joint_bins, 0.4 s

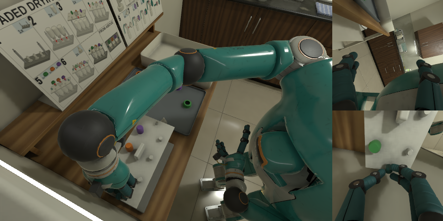R joints 104 23 -55 59 -98 97 72, 574 43 188, 4 15 -99, -97 26 0, 9, tips 0 -13 145, 12 13 146, -12 12 146. L joints 2 -1 -31 120 72 -83 87, 159 -140 45, -31 -94 -12, -40 1 92, 126, tips 0 75 145, 12 -74 147, -12 -74 147. Torso joints 451. Base. Camera 472 116 630, -8 -56 -82, -100 8 4

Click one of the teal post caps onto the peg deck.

124 127 126 129 126 124 128 0 128 134 126 128 124 127 128 124 127 129 128 128 128 128 128 128 255 128 128 128 128 128 128 128 128 128 128 128 128 128
